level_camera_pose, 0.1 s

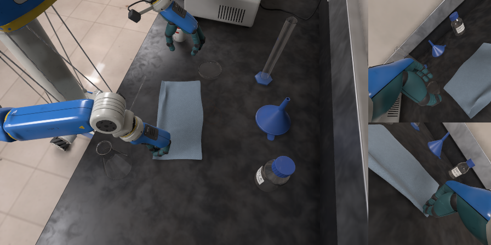R -76 634 252, -10 99 -7, 99 10 -6, 0, tips 13 41 125, 20 47 125, 4 46 125. L 3 489 521, 0 100 0, -98 0 18, 50, tips 15 -14 124, 21 -79 126, 4 -80 125. Camera 658, 1 88 48, 100 -1 0
R481658313490599493599510494000t500500500i500500500m500500500 L501622380500600500402500518050t500500500i500500500m500500500

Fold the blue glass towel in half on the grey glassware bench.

R482650313492600494599507492016t502481500i501521502m499524501
